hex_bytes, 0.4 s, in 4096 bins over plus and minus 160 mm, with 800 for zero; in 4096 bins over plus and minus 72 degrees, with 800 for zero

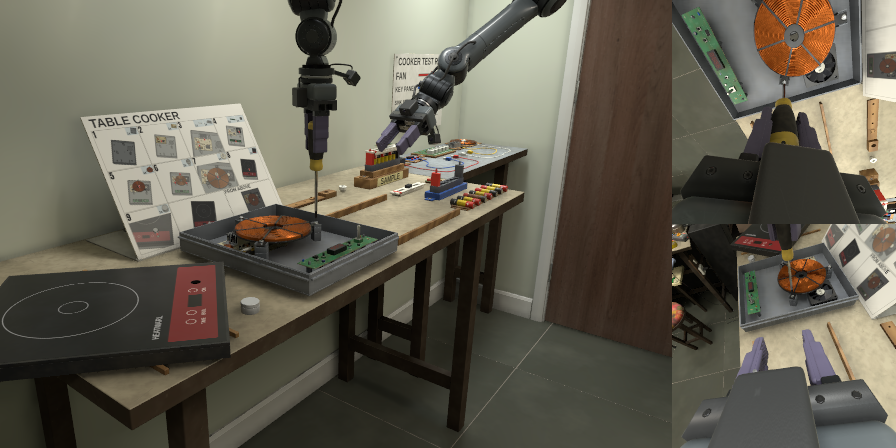R 131 205 1242, -56 55 -62, -74 0 67, 46. L -37 182 1100, 0 100 0, -40 0 91, 31. Base. Camera 1195, 0 30 95, 100 -2 0

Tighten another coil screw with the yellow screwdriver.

81F85382F80080080082581D81A79B8008007CEFFF800800800
